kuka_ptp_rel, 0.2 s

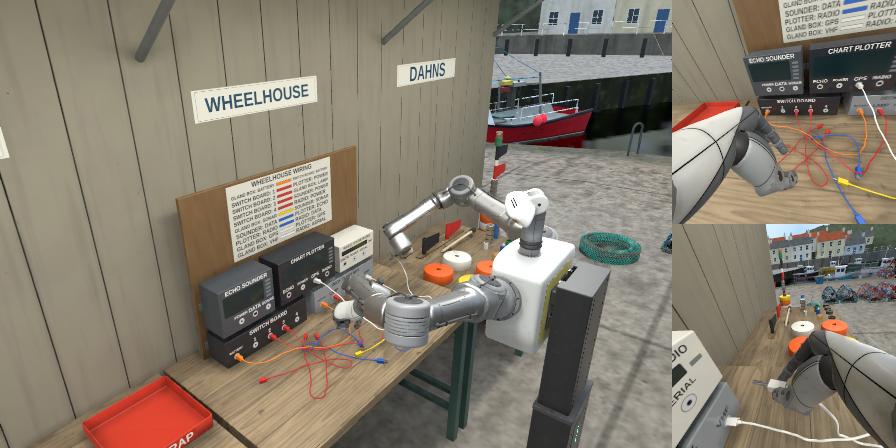R joints 101 41 -112 85 -114 87 2, 723 -246 196, 63 -11 -76, -17 -98 0, 1, tips 16 38 134, 17 62 135, 7 49 68, -11 47 60. L joints 104 109 -111 130 -116 41 -90, 489 357 252, 18 -38 -91, -90 -43 1, 16, tips 15 -28 134, 16 -74 136, 6 -47 80, -11 -43 71. Torso joints 784. Base. Camera -369 1377 1168, 61 -69 -38, -75 -66 -3

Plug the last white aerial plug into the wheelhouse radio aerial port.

R: PTP_REL {A1 -0.74, A2 -1.92, A3 0.72, A4 -5.52, A5 -2.13, A6 -4.92, A7 -6.64}
R: GRIP(0.0)
R: SET_thumb({thumb_x -0.9, thumb_y 0.4, thumb_z 0.0})
L: PTP_REL {A1 -0.03, A2 -0.05, A3 -0.02, A4 -0.07, A5 0.00, A6 -0.05, A7 -0.01}
L: GRIP(15.8)
